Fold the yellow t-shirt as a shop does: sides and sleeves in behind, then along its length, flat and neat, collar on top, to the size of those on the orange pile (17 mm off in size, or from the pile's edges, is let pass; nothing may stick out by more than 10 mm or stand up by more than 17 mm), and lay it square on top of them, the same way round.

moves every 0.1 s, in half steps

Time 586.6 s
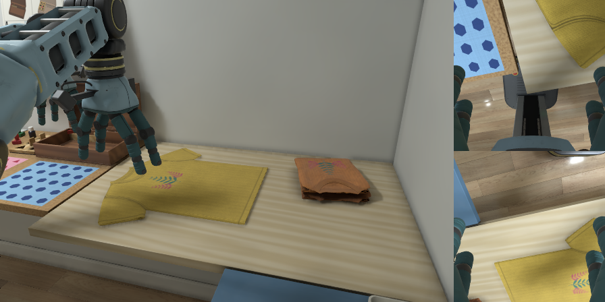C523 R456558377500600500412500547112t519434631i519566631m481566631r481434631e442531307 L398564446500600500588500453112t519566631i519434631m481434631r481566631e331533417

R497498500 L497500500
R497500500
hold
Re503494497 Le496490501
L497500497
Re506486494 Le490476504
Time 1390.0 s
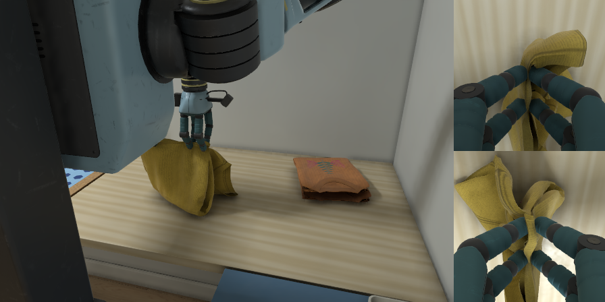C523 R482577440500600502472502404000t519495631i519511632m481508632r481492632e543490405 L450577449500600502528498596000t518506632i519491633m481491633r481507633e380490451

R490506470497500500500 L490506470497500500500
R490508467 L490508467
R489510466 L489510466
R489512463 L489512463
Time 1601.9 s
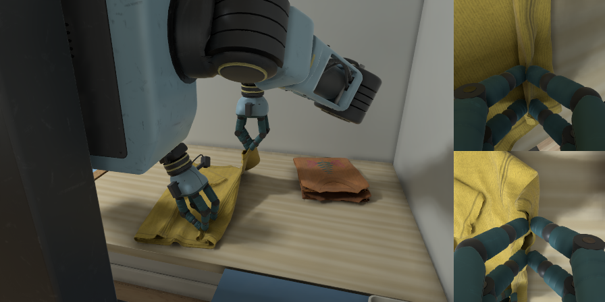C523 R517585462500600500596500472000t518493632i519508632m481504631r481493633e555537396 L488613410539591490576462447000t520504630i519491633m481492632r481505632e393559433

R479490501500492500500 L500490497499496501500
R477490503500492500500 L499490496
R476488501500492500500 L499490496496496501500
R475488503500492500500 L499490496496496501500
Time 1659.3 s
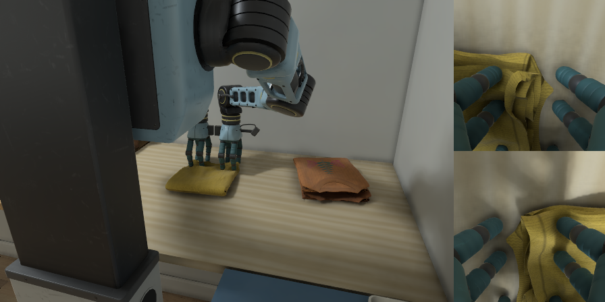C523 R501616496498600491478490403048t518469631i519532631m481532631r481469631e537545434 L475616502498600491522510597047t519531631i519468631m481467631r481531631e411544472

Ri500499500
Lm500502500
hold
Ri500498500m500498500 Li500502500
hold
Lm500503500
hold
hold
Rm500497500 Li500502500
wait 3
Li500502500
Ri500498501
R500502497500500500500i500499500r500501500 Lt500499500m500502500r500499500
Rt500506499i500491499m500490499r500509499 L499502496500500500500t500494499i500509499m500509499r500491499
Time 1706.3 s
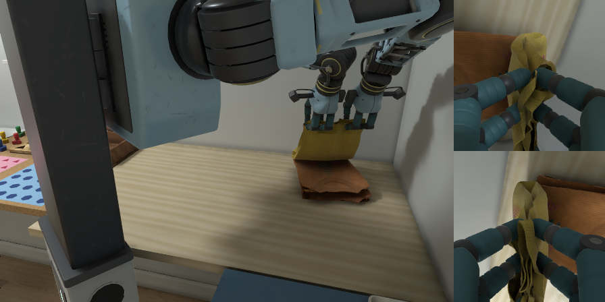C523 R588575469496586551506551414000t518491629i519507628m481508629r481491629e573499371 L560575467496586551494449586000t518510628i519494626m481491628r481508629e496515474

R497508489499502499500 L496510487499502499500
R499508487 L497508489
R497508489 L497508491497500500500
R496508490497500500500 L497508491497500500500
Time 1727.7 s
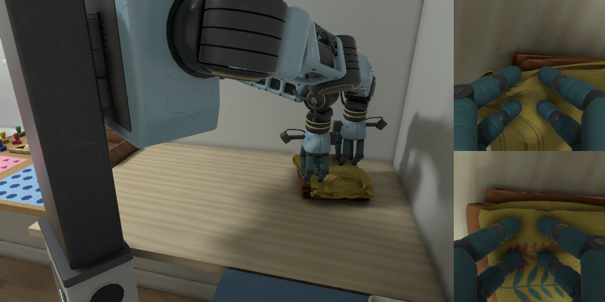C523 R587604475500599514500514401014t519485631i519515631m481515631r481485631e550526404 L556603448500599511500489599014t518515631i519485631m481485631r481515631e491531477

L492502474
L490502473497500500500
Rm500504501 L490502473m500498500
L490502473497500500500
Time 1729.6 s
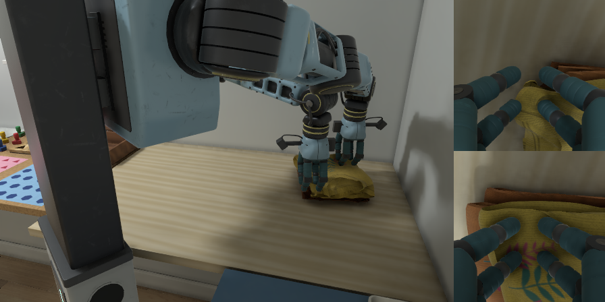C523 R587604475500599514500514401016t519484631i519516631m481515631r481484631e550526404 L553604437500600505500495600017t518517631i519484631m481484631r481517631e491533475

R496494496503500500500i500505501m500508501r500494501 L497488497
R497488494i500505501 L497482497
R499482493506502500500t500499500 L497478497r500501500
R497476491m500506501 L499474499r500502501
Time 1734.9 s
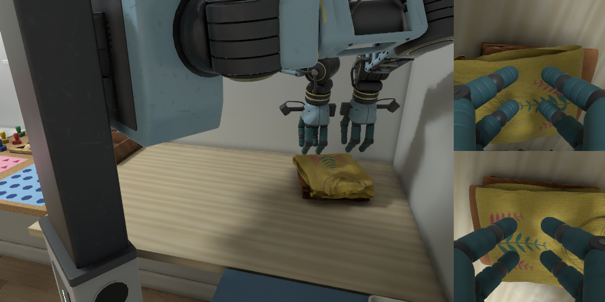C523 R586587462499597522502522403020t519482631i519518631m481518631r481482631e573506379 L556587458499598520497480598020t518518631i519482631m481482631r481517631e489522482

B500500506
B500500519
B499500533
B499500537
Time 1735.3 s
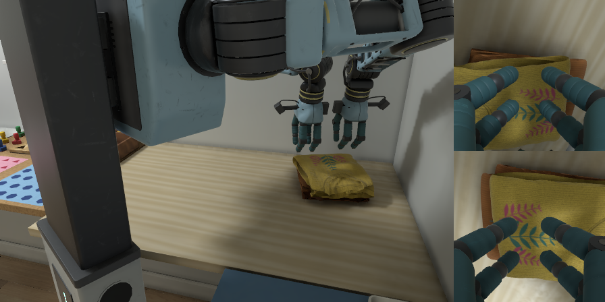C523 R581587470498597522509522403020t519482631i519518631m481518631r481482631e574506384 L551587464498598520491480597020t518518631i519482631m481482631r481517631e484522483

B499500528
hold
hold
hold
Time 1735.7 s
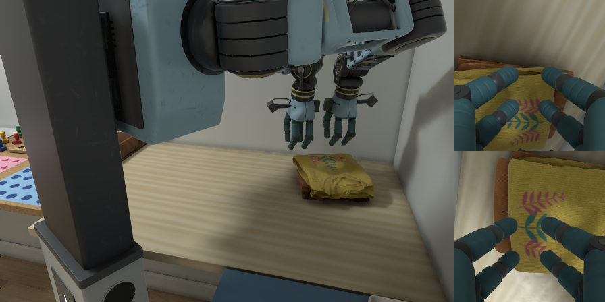C523 R578586474497598522512522403020t519482631i519518631m481518631r481482631e573506390 L548587467497598520487480597020t518518631i519482631m481482631r481517631e479522485

hold
hold
hold
hold
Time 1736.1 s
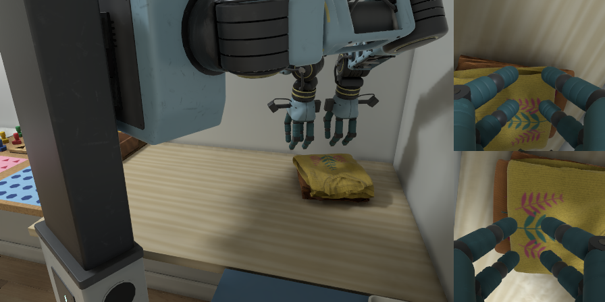C523 R578587474497597522512522403020t519482631i519518631m481518631r481482631e573506390 L549587467497598520487480597020t518518631i519482631m481482631r481517631e479522484

hold
hold
R501500501t500505500i500495500m500494500r500505500 L500500503t500494500i500505500m500505500r500496500
R504502504 L504502507
R508504506500502500500t500505500i500495500m500494500r500505500 L510504510500502500500t500494500m500505500r500496500
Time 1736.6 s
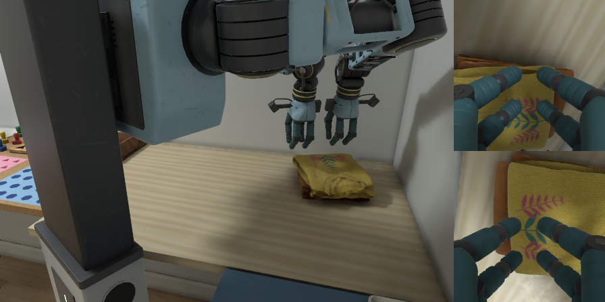C523 R579587474497597522512522403012t519486631i519514631m481514631r481486631e573506390 L549587468497598520487480597011t518513631i519486631m481486631r481514631e480522484

R511506509t500505500i500495500m500494500r500505500 L513504513t500494500i500505500m500505500r500496500
R514508509499504499500t500505500i500495500m500494500r500505500 L515506516501504499500t500494500i500505500m500505500r500496500
R515510510t500505500i500495500m500494500r500505500 L518510519t500494500i500505500m500505500r500496500
R517512511499504499500t500505500i500495500m500494500r500505500 L520514520501504499500t500495500i500505500m500505500r500496500
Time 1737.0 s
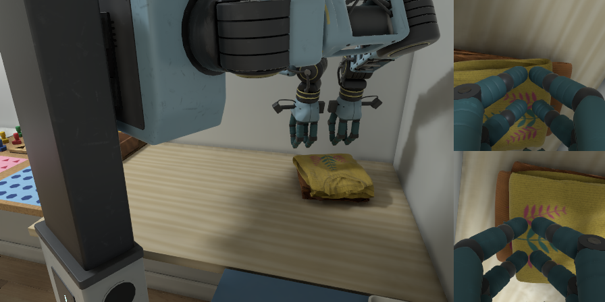C523 R582589476498598521510521403001t519492631i519509631m481507631r481491631e572508392 L553588471498598520489479597000t518506632i519491631m481491631r481510631e481522482

R517516514t500505500i500495500r500505500 L521516519500504500500i500505500m500505500r500496500
R515520513499504499500t500504498i500494497m500493497r500506497 L521518519500504500500m500504500r500496500
R515520510t500514493i500480489m500479488r500521489 L520520517501504499500r500496500
R511520509499504499500t500509496i500486494m500486493r500514494 L515520516501504499500t500496498i500506498m500505498r500496499
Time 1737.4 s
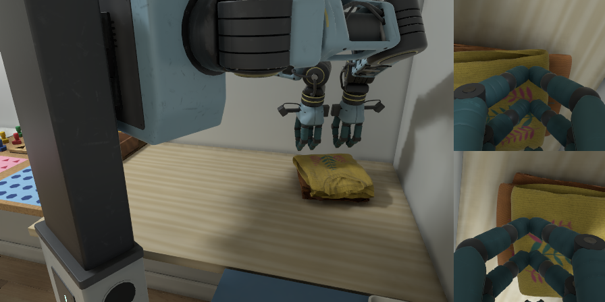C523 R585592478498598520508521402000t519495631i519506631m481505631r481494631e570511396 L557592474498598521492479597000t518506632i519493632m481494632r481507631e484524478

R510520507t500503499i500495498m500494497r500506498 L513520513501504499500
R506520506m500495498r500505498 L508520511i500505498m500504498
R506518503501502499500i500495498r500505498 L507518507m500504498r500497498
R503514503t500503499i500495498 L506516506501502499500i500506497m500505498r500496498
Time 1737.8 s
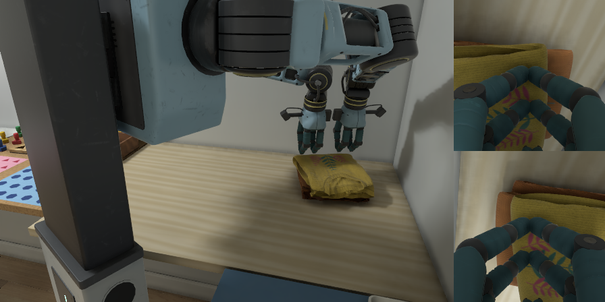C523 R587596479498598520507520402000t519495631i519507631m481506632r481493631e569514398 L559596476498598521493479598000t518505632i519493632m481494631r481507631e485525475

R501512501t500502499 L503512503
Rm500495497r500504497 L500508503t500496498
Lm500505498
Ri500496498 Lr500495498
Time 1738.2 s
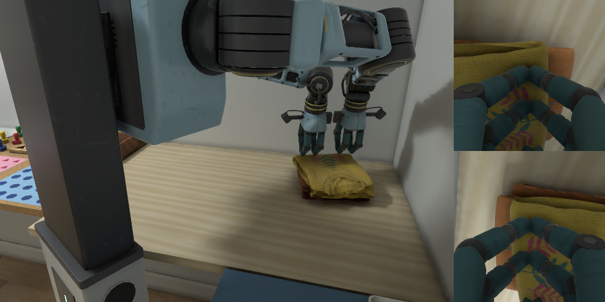C523 R587597480499598521507521402000t519494631i519507631m481505631r481493630e568516399 L560597476499598521494479597000t518505631i519493631m481495631r481507631e486526473

hold
Lt500497498
Rm500496498
Li500505497r500496498
L496498499
hold
Rr500504499
Lt500497499i500504498
Rm500496498
Rr500504498 L494498500
hold
R496502499t500502498 L496502499t500498498
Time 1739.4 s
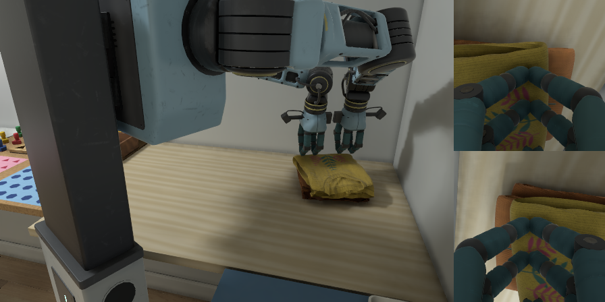C523 R587597480499598521507521402000t519494631i519507631m481506631r481493630e568516399 L560597476499598521494479597000t518505631i519493631m481495631r481507631e486526473

R496508499 L496508499
R496514499t500502499 L496514499t500498499m500504498
R497518497t500502499i500497498 L497516500
R496518499 L497518500
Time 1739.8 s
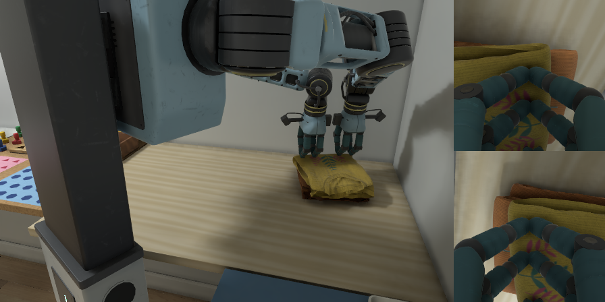C523 R587599480499598521507521402000t519494630i519507631m481506631r481493630e568517399 L559599476499598521494479597000t518506631i519493630m481495631r481507631e486527472

R496516499r500503498 L497516500t500491497i500511495m500511494r500489495
R497514500t500507497i500489495m500489495r500511495 L496516499t500480489i500527483m500527482r500473483
R496512499t500518490i500473483m500473482r500527483 L496514499t500471480i500539468m500538467r500462468
R496512499t500527482i500462469m500462468r500538469 L494512500t500471479i500540466m500538466r500462467
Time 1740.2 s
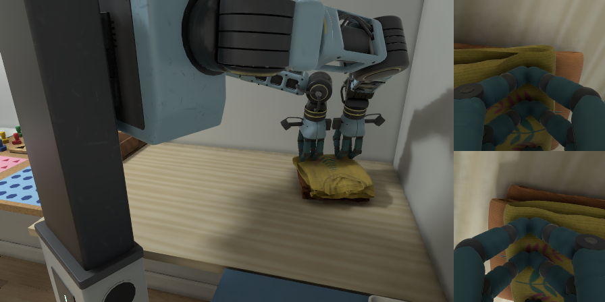C523 R587602480499598521507521402000t519495630i519506630m481505630r481494630e567519400 L560602476499598521494479598000t518503630i519494630m481496630r481506630e486528471

R499508499t500527481i500462467m500461466r500539467 L496508501r500462468
R499506499i500462467 L497506500t500472480
R497504500m500461466 Lm500538467
L496502499i500540466
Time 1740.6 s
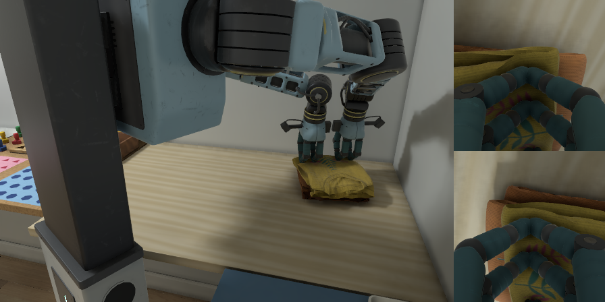C523 R587604480499598521507521402000t519496629i519505630m481504630r481495630e566520400 L560604476499598521494479597000t518503630i519494630m481496630r481505630e486529470

Ri500461467
Rt500527482m500460466r500539468
hold
L497500500
hold
Rr500539467
hold
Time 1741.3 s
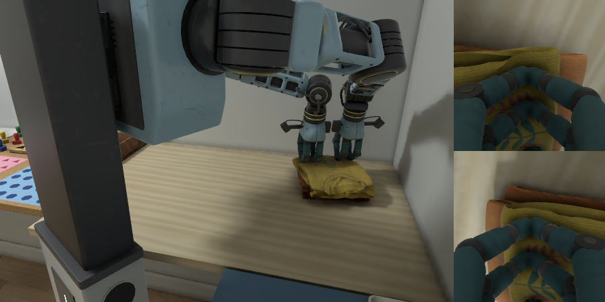C523 R587604480499598521507521402000t519496629i519505630m481504630r481495630e566520401 L560604476499598521494479597000t518503630i519494630m481496630r481505630e486529470

hold
R497500500500502500500 L496500501
L497500503
R499500501 L496500504499502499500
R497500503 L497500506
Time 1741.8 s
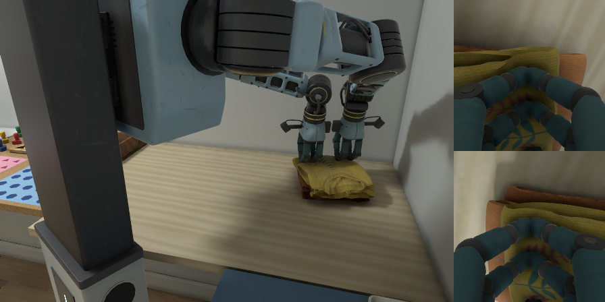C523 R587604480499598521506521402000t519496629i519505630m481504630r481495630e566520401 L560604476499598521494479598000t518503630i519494630m481496630r481505630e486529470

R499500504 L496500507
R497500506500502500500 L497500508500502500500
R497500506 L497500508
R497500506 L497500508
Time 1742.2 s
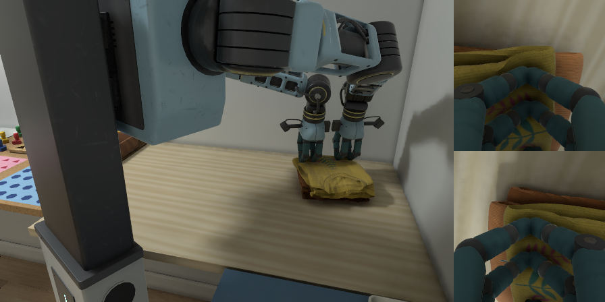C523 R587604481499598521505521402000t519496629i519505630m481504630r481495630e565521402 L560604478499598521495479598000t518503630i519494630m481496630r481505630e486529470

R499500504 L496500507
R497500503500502500500 L497500506500502500500
R497500503 L497500506
hold
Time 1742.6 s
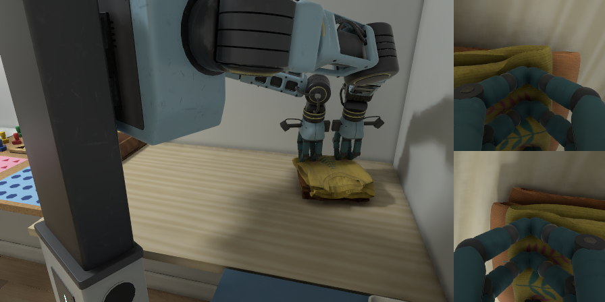C523 R588604481499598521504521402000t519496629i519505630m481504630r481495630e564521403 L560604479499598521496479598000t518503630i519494630m481496630r481505630e486529470

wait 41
R497502500
L496502501
R497504500 L496504501
R497504500 L496506501
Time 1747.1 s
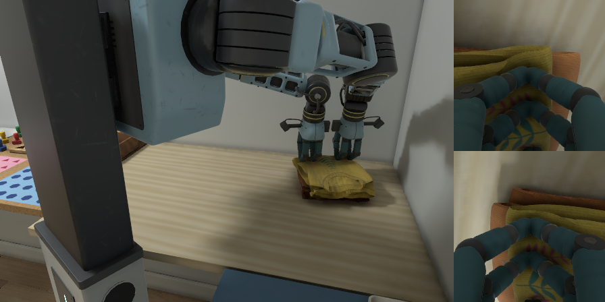C523 R588604481499598521504521402000t519496629i519505630m481504630r481495630e564522403 L560604479499598521496479598000t518503630i519494630m481496630r481505630e486529470

R497506500
L496506501
R497506500
hold
L497506503
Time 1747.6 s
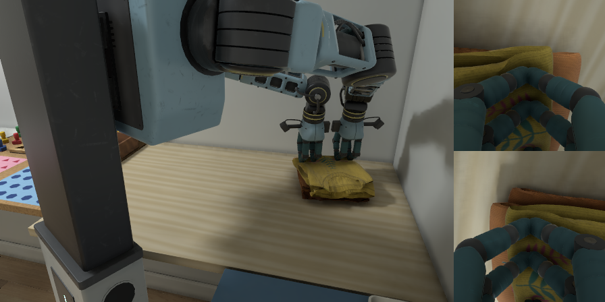C523 R588605481499598521504521402000t519496629i519505630m481504630r481495630e564522403 L560604479499598521496479598000t518503630i519494630m481496630r481505630e486529470

hold
hold
R499506501
hold
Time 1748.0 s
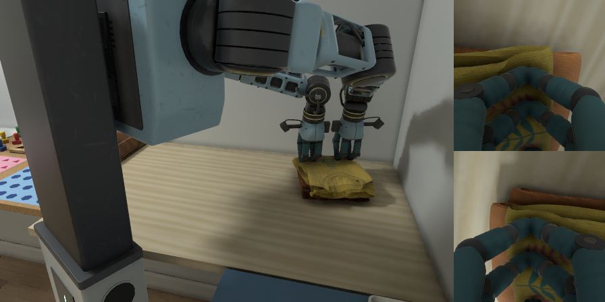C523 R588605481499598521504521402000t519496629i519505630m481504630r481495630e564522403 L560605479499598521496479598000t518503630i519494630m481496630r481505630e487530469

hold
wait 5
R497506503 L497506506
hold
R499506504500502497500 L497506508
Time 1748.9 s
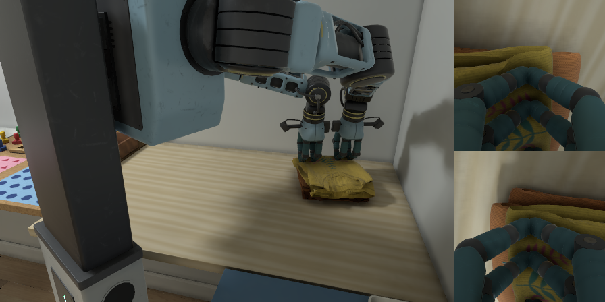C523 R588605481499598521504521402000t519496629i519505630m481504630r481495630e563523404 L560605479499598521496479598000t518503630i519494630m481496630r481505630e487530469

R499506507 L497504508500502500500
L497504511
R499506507500502500500
L497506508
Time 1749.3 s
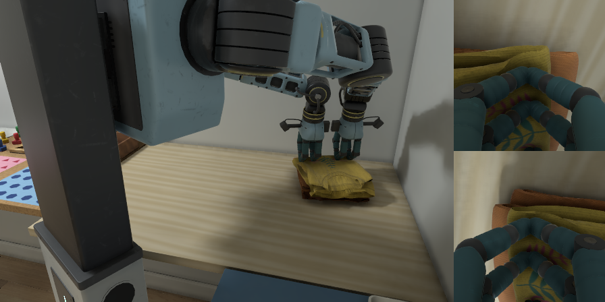C523 R588605482499598521503521402000t519496629i519505630m481504630r481495630e562523404 L560605480499598521497479598000t518503630i519494630m481496630r481505630e487530469

hold
L497506506
hold
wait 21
R499504501 L497504503
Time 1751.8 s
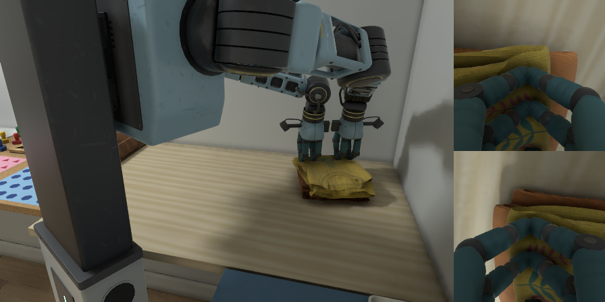C523 R588605482499598521503521402000t519496629i519505630m481504630r481495630e562523405 L560605480499598521497479598000t518503630i519494630m481496630r481505630e487530469

R497504500 L496502501
R497502497 L497500500
R497500497 L496500499
R497498494 L496498496
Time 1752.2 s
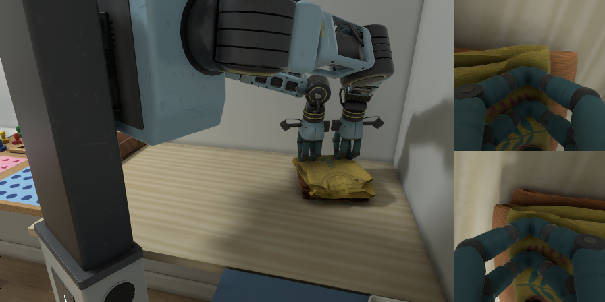C523 R588604482499598521503521402000t519496629i519505630m481504630r481495630e563522404 L560604480499598521497479598000t518503630i519494630m481496630r481505630e487529469

R496498493 L497498494
R497496491 L497496491
R497496489 L496496490
R497498489 L496498487
